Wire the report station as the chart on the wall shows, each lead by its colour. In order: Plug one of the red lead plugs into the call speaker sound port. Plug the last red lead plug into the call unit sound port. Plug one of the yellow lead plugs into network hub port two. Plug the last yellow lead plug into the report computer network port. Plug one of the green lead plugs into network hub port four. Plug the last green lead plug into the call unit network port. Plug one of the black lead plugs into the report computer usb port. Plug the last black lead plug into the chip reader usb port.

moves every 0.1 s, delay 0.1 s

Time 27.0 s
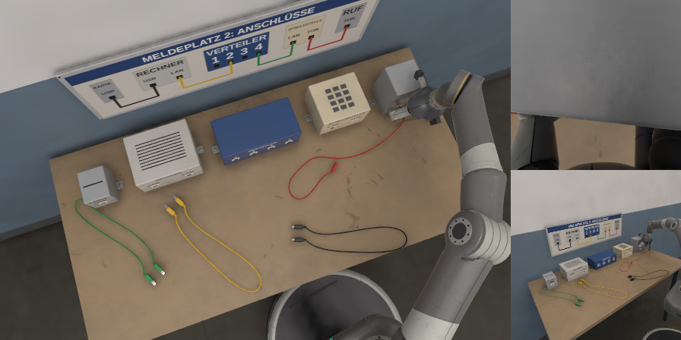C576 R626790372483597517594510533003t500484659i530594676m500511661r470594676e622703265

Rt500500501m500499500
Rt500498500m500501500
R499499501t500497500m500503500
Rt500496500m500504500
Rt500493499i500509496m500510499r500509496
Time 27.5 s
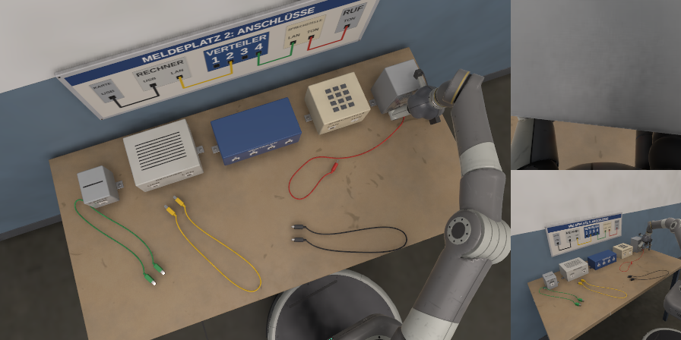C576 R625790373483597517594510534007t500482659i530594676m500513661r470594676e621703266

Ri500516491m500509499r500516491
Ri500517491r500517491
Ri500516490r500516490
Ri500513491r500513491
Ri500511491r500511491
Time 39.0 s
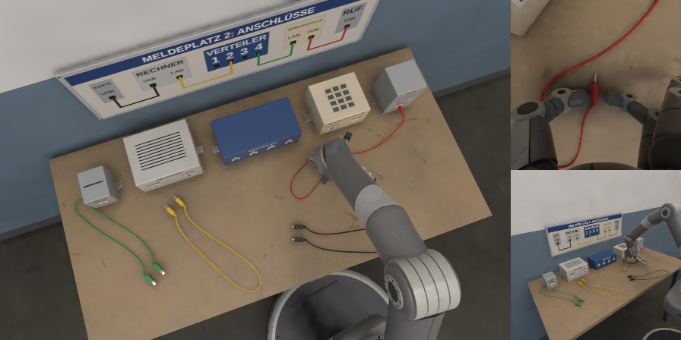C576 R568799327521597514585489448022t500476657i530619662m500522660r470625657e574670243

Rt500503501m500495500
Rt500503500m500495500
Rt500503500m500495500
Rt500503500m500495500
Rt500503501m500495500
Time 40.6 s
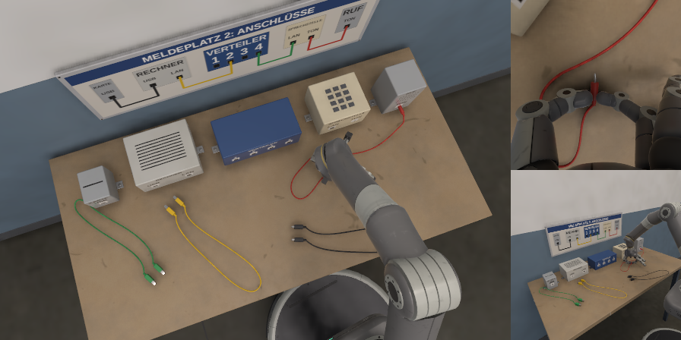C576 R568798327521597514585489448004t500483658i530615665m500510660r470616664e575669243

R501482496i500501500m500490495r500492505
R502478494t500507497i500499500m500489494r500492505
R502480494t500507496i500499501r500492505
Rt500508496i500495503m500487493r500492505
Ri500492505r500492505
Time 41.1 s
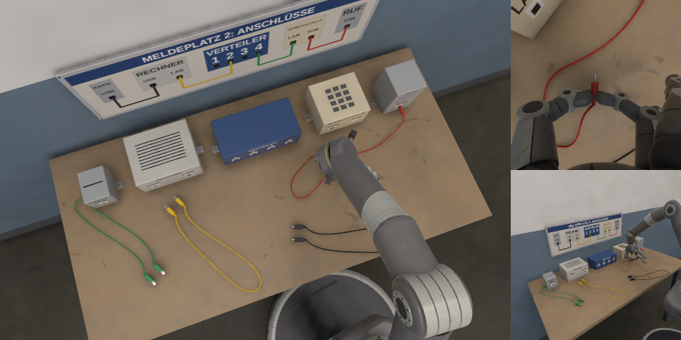C576 R569788325521597515585489448004t500483658i530612667m500510660r470607670e576665236

hold
Ri500493504r500496502
R502499502500497499500i500494503e504500501
R506499506501493497500
R510499509502490495500t500509495i500496502m500486492r500498501
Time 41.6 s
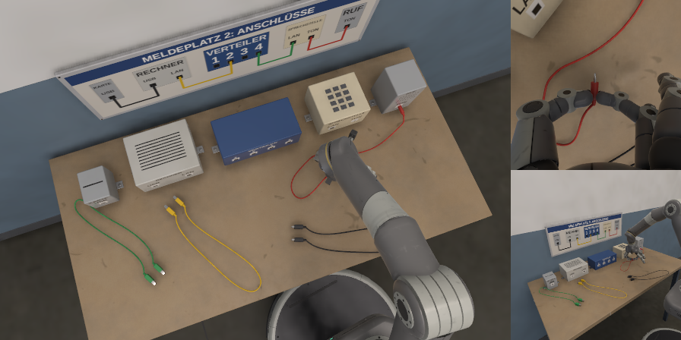C576 R569787325522597515586488450004t500483658i530602673m500510661r470598675e577665236

R512500511503486494500t500511494i500496502m500483490
R514499512503484493500t500512493i500496502m500482488
R516499513503483492500t500513493m500481488r500499500
R515499513504483492500i500500499m500480487r500501499
R515499513504483492500t500513492i500502499m500479486r500503498
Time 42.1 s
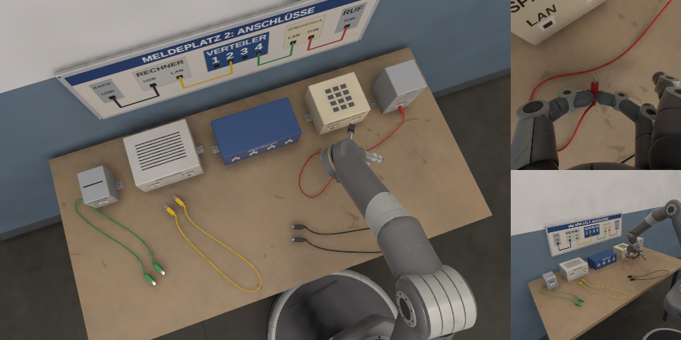C576 R576787332527593526594480473004t500483658i530597676m500510661r470596676e577665236

R515498513503483492500t500514492i500503498m500478486
R515498514503483493500t500514491m500478485r500503499
R516499513504483493500m500477484
R516499513504483492500
R515499513504483492500t500515490i500500501m500476483r500498500
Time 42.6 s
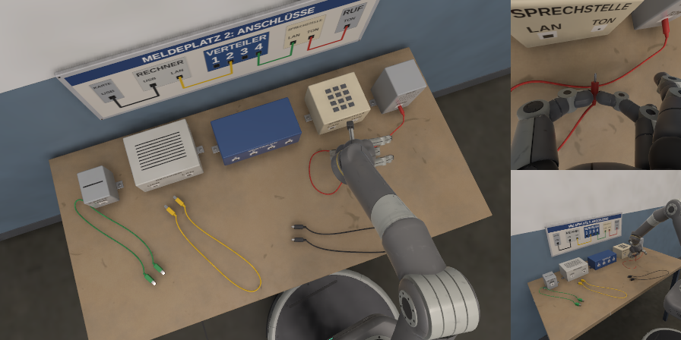C576 R585786339529587541594467503004t500484658i530599674m500511661r470600674e578664236

R515499513503483493500
R514498512503485494500t500516490i500498501m500474482r500498501
R512499509503488495500e504500500
R507500506502492496500t500517489m500473481r500498501
R504499503i500498501r500497501
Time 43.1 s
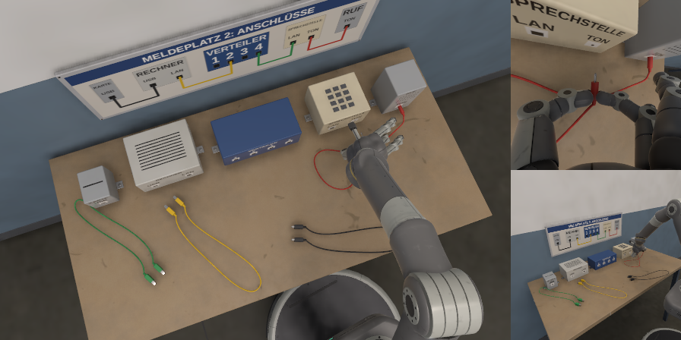C576 R592786346526580554585455527003t500484658i530597675m500510661r470598675e580664236

Rt500516490i500497501m500475483r500497501
Rt500512492i500495502m500480487r500496502
Rt500509495i500494502m500485491r500495502
R499501502499501499500i500498501m500486492r500498501
R497503506497503496500
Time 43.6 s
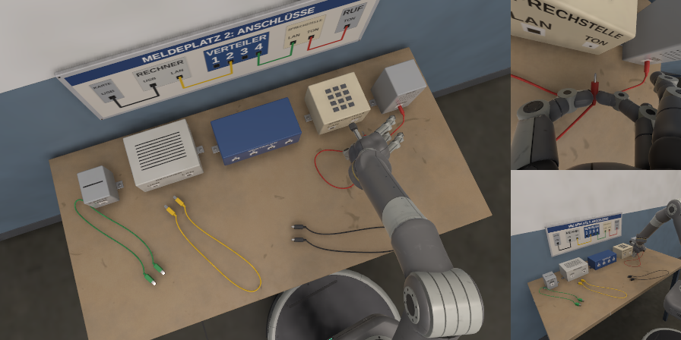C576 R593786347526579555583453529003t500484658i530593677m500510661r470593677e580664236

R495505510494505493500i500502499r500502499
R493506512492506490500t500509494m500485490
R492506513492506490500t500509495m500486492
R493506513494506492500t500510494i500501500m500484490r500501500
R494504513496504495500m500485490
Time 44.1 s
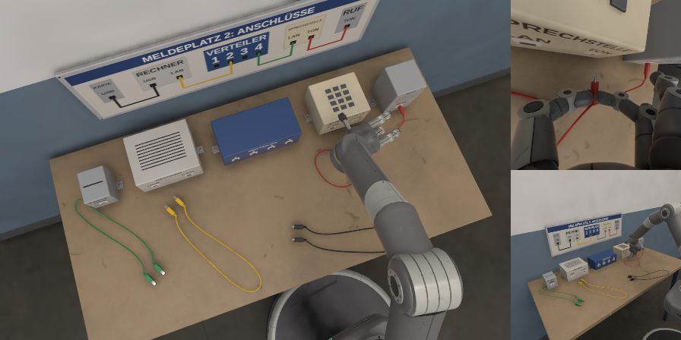C576 R591788352540580544579445528003t500484658i530593676m500510661r470593677e575671245

R496502512t500509495m500486492
R497501510
R498500506
R499500503
R499500502
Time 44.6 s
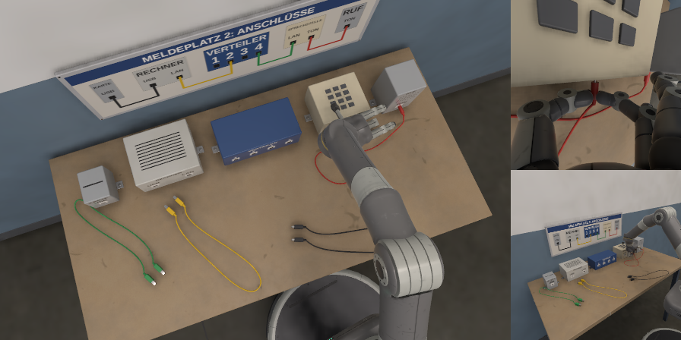C576 R588790358546580539577443527003t500484659i530594677m500510661r470594677e572677251

R499499502
R499499502
hold
R499500502
hold
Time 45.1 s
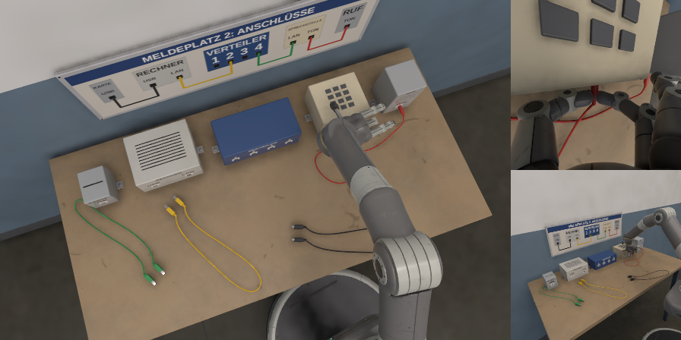C576 R588789358546580539577443527003t500483659i530594677m500510661r470594677e572677252

Rt500510494i500501500m500484490
Rt500512493m500481488
Rt500513492m500479486
Rt500515491m500477484
Rt500517489m500473481
R499499502
R499499503i500499500
R498499503
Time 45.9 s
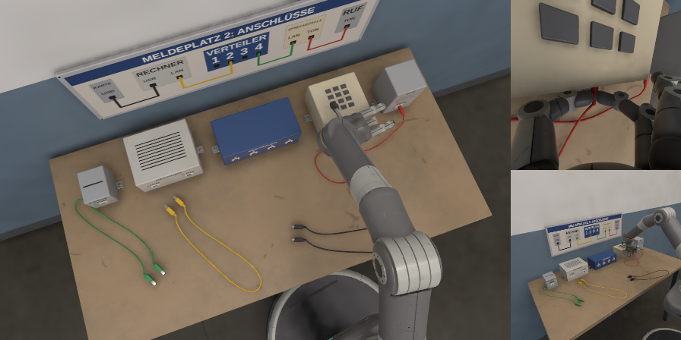C576 R588789359546580539577443527003t500484659i530595676m500510661r470594677e572678252

R498499504
hold
R499500502
hold
hold
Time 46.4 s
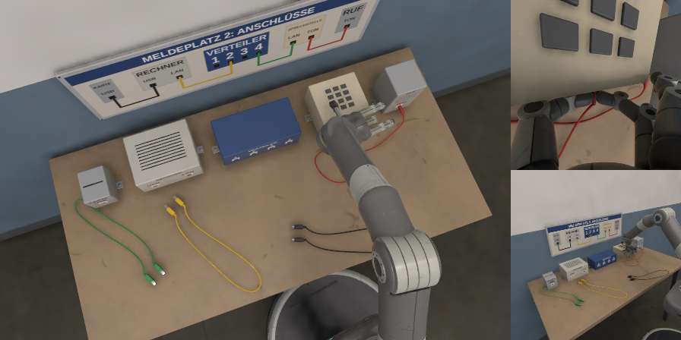C576 R588789360546580539577443527003t500484659i530594677m500510662r470594677e572678253

R499499502
Rt500509495m500485491
Rt500501500m500499500
Rt500498500m500501500
Rt500497500m500503500
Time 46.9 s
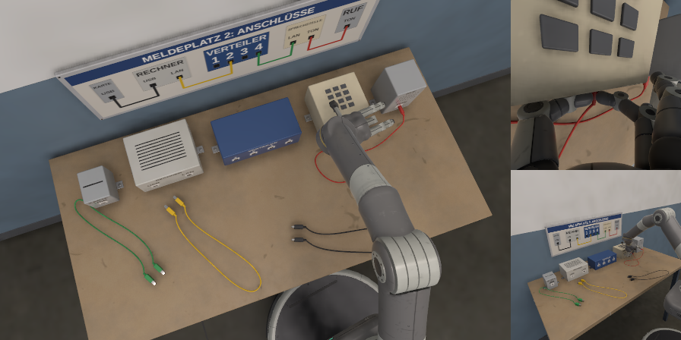C576 R588789360546580539577443527004t500483659i530594677m500510662r470594677e572678253

Rt500496500m500505500
Rt500493499i500509496m500510499r500509496
Rt500494499i500519490m500510499r500517491
Rt500496499i500523486m500507499r500521487
Rt500499500i500519487r500519487
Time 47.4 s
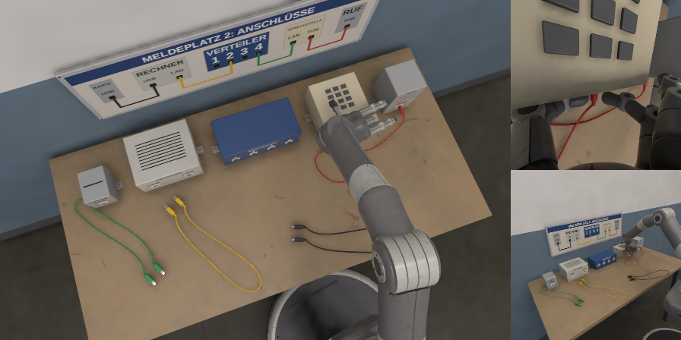C576 R587789360545580539577443527020t500476658i530607670m500520661r470606671e572678253

Ri500512491r500514489
Ri500507494r500509493
Rr500505496
Ri500502498
Ri500504496
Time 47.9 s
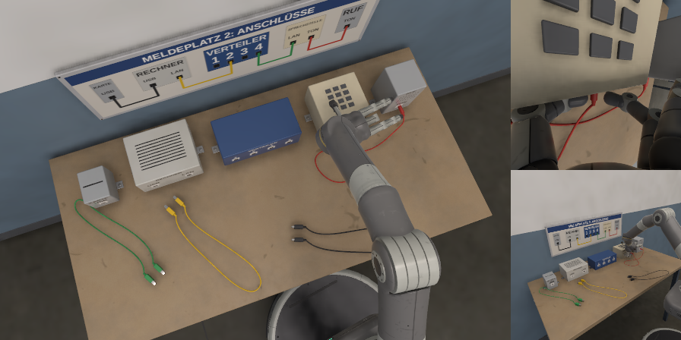C576 R587789360545580539577443527023t500476658i530621660m500522661r470625657e572678253

hold
R501501499502499500500
R502501497505496501500
R504502494508494503500
R506502493511492504500
R505503493511492504500
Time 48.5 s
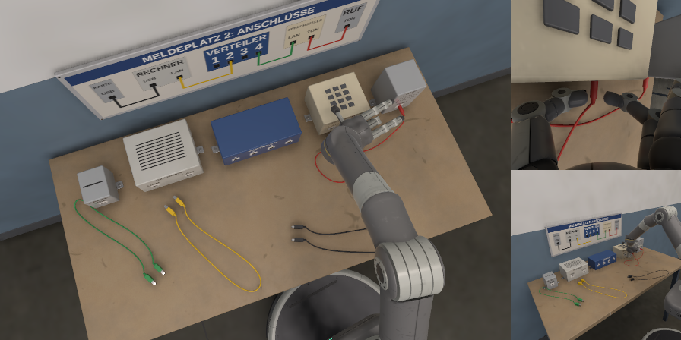C576 R589790359541577549577442527023t500476658i530622660m500522661r470625657e572675250

R503503493509493503500e493491488
R502502495506495502500e494495492
hold
hold
hold
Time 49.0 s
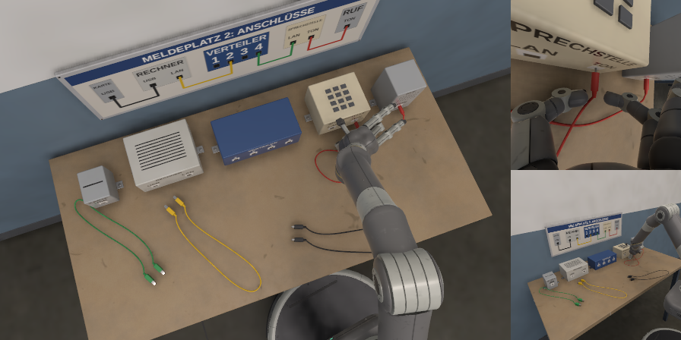C576 R590791357532572561577442527023t500476658i530622660m500522661r470625657e569672244

Rt500504500i500503497m500495500
Rt500505500
Rm500494500
Rt500504500m500494500
Rt500503500m500494500
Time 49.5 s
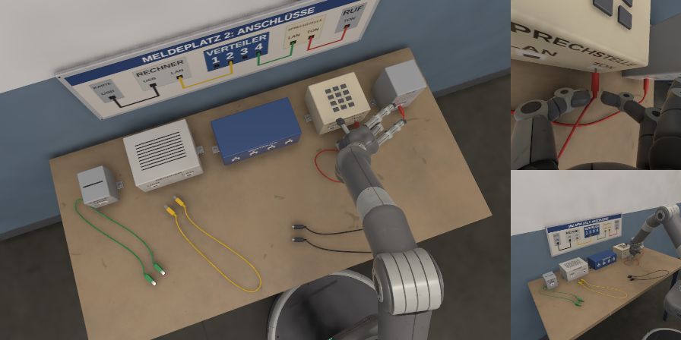C576 R590791357532572561577442527014t500480658i530621660m500517661r470625657e569672244

Rt500504499m500494499
Rt500504499m500494499
Rt500505499m500498499
Rm500500499
Rt500502498m500495497
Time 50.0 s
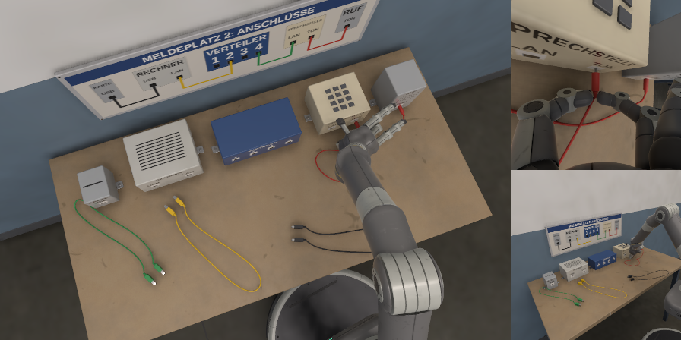C576 R590791357532572561577442527005t500484658i530621661m500511661r470625657e569672244

Rt500508495i500501499m500485492r500497503
Rt500513491i500497502m500476485r500493506
Rt500515491i500493505m500475483r500491508
Rt500515491i500493505r500492506
Ri500496503m500477484r500492506
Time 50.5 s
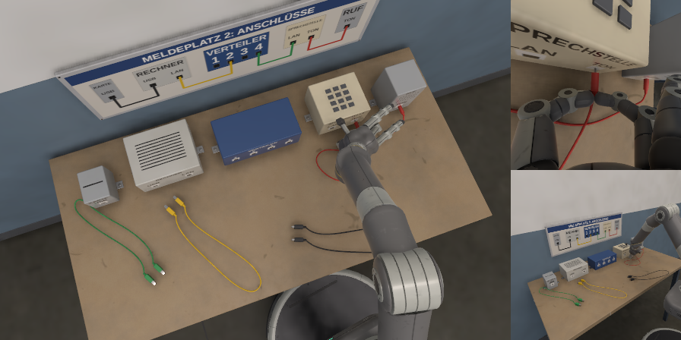C576 R590791357532572561577442527000t500485657i530612668m500508659r470618663e569672244

Rt500516490i500499500r500494505
Ri500501499
Rr500499500
Ri500503498m500476484r500498501
Rr500495503
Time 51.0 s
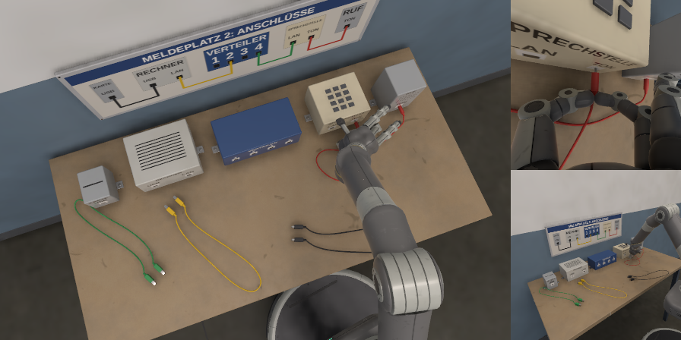C576 R590791357532572561577442527000t500485657i530604673m500508659r470608670e569672244

Rr500494503
hold
R499500502r500496502
R499500504r500495502
R498499505
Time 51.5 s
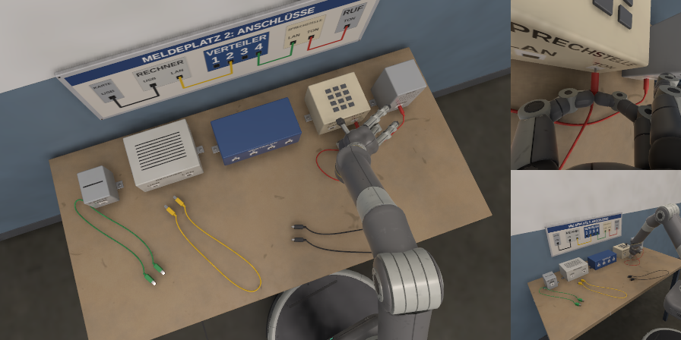C576 R590791357533572561577442527000t500485658i530604673m500507659r470601674e569672244

R497499506r500496502
R497500506r500497501
R496500507
R496499509
R495499509
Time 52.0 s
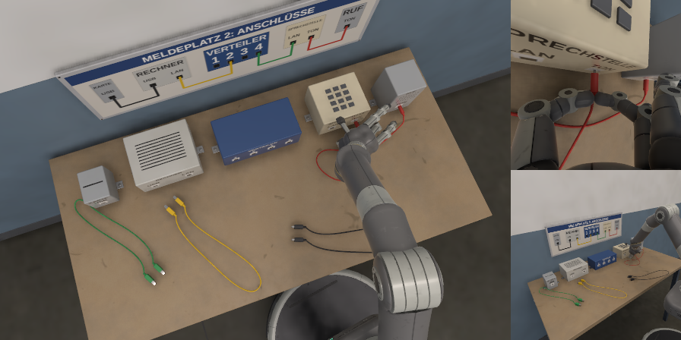C576 R590791358533572561577442527000t500485657i530604673m500507659r470595676e569672245

R496500508
hold
hold
R497499504t500514492i500505496m500480487r500503499
R498500502t500505496m500493494r500513493
R498500502t500494501i500514490m500509500r500521488
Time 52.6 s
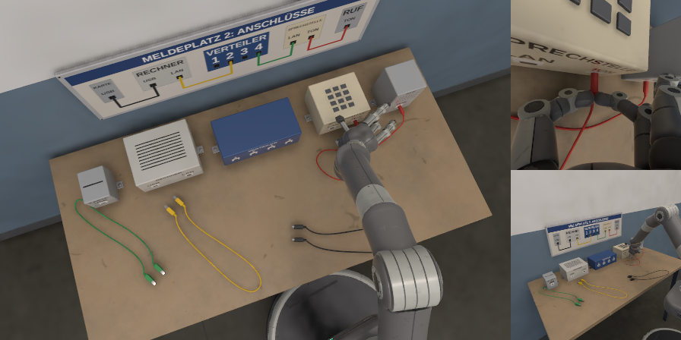C576 R590791359533572561577442527000t500485657i530604673m500507659r470595676e569673246

Rt500490502i500522483m500515501r500526483
Rt500489502m500516502
Rt500492500i500510491m500510502r500510492
Rt500497500i500504496m500503501
Rt500500499i500503497
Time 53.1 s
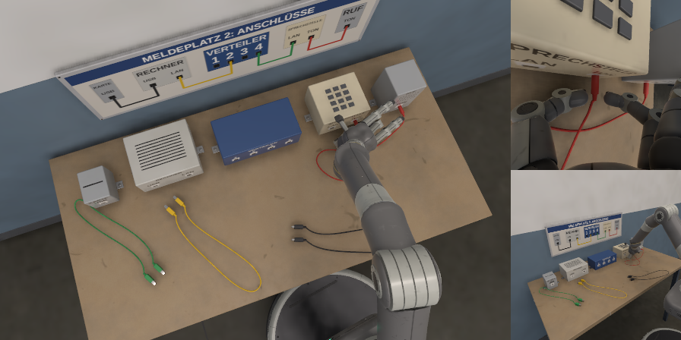C576 R589791359532572561577442527025t500475658i530623659m500523660r470624658e569673246

Rm500499500
hold
R500499499
R501495497
R502489494
R504484489
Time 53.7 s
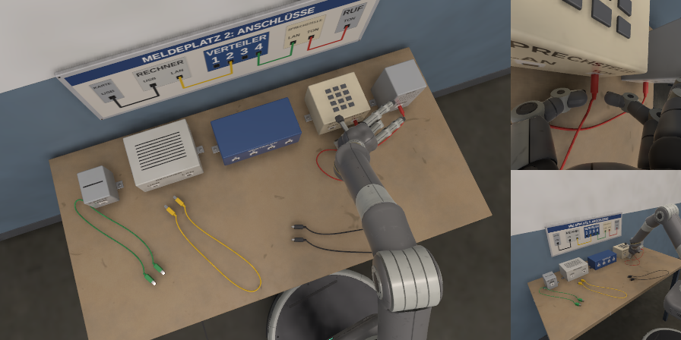C576 R589791359532572561577442527025t500475657i530622659m500523660r470625657e569672245

R505481486
R505481484
R505483486
R503490491
R501497497
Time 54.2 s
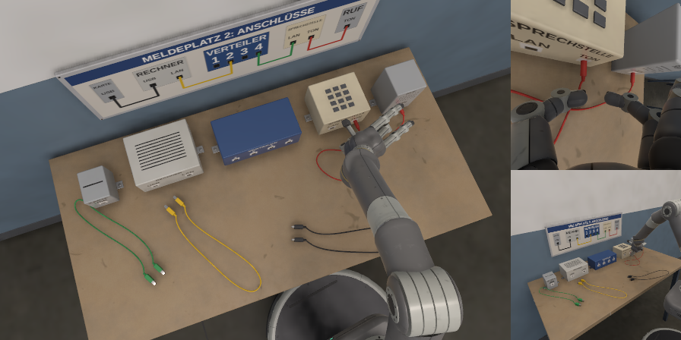C576 R592781352532572561577442527024t500475657i530622659m500523660r470625657e573665236

hold
hold
Rt500501501i500503497r500499500
Rt500507506i500490508m500494503r500486511
Rt500529511i500453526m500493519r500451528
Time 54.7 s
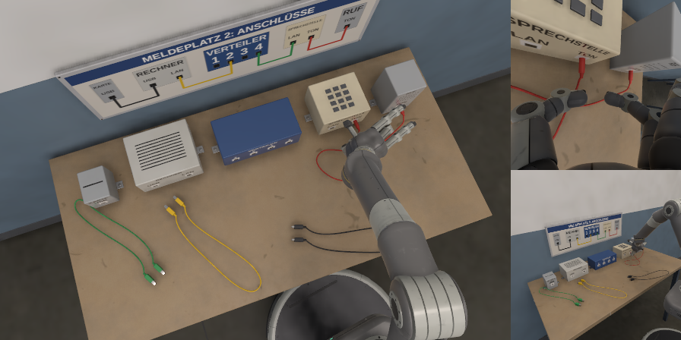C576 R592780351532572561577442527024t500475657i530622659m500523660r470625657e574664235

Rt500550508i500422530m500497526r500417532
Rt500563495i500414519m500491521r500408521
Rt500551487i500442506m500491510r500435507
Rt500535484i500468498r500467499
Rt500522485i500495499m500486499r500484497
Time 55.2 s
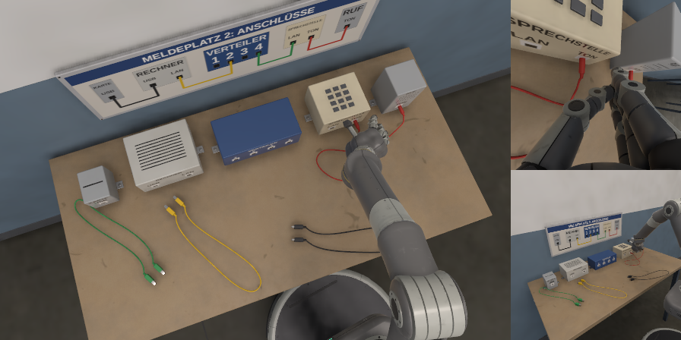C576 R592780351532572561577442527000t500521675i530526691m500535691r470529692e574664235

Rt500513490i500488495m500474495r500489495
Rt500501495i500495485m500469481r500489482
Rt500483500i500498460m500473458r500495461
Rt500478501i500505449m500480450r500506451
Rt500475503i500511461m500482457r500512463
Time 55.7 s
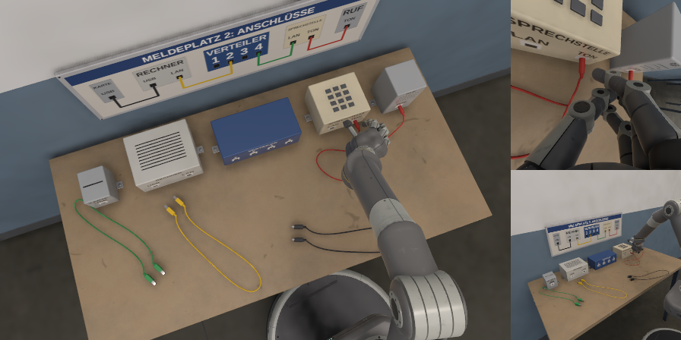C576 R592780351532572561577442527000t500523671i530501672m500536682r470502670e574664235

Ri500511482m500481465r500510482
Rt500488503i500507495r500505494
Rt500495501i500504498m500499493
Rt500500497i500494502m500496503r500494502
Rt500487500i500494502m500496503r500494502
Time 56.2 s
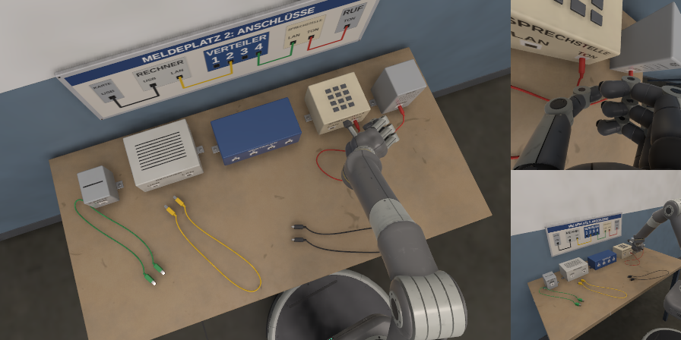C576 R592780351532572561577442527000t500498674i530514633m500518635r470514632e574664235

Ri500494502m500496503r500494502
Rt500488501i500494502m500495503r500494502
Rt500488500i500494502m500495503r500494502
Rt500488500i500494502m500495502r500494502
Rt500489500i500497503m500494502r500494501
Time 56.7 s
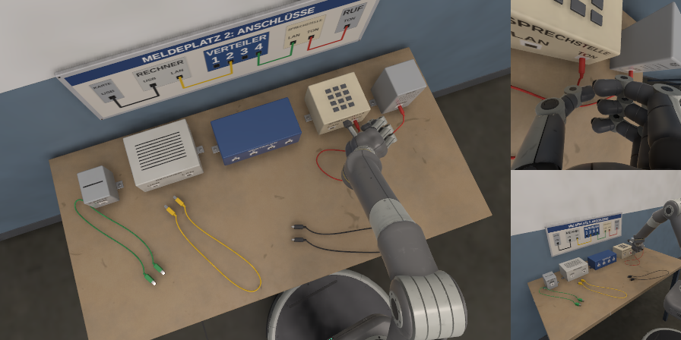C576 R592780351532572561577442527003t500485673i530505637m500512641r470505637e574664235

Rt500489499i500499504m500494502r500493499
Rt500489499i500500504m500494502r500493498
Rt500489499i500501504m500494501r500493497
Rt500490498i500501504m500494501r500493496
Rt500494498i500501505m500494501r500493496
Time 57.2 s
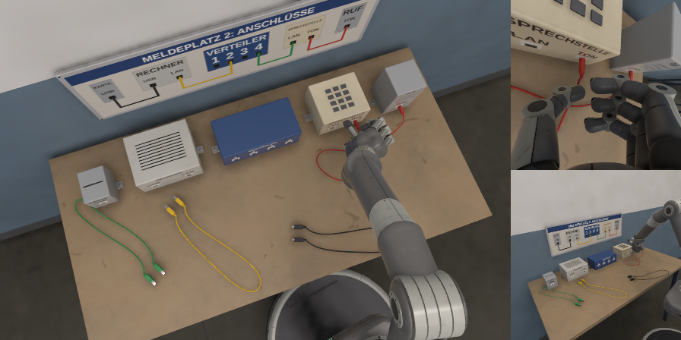C576 R592780351532572561577442527011t500469672i530502642m500503644r470495636e574664235

Rt500498498i500501504m500493501r500493495
R499499498t500502498i500501504m500493501r500494495
R494495491500500502500t500503498i500502504m500493501r500494495
R488490483499500504500t500504498i500502504m500493500r500494495
R482485474498499506500t500503498i500502504m500493500r500494495
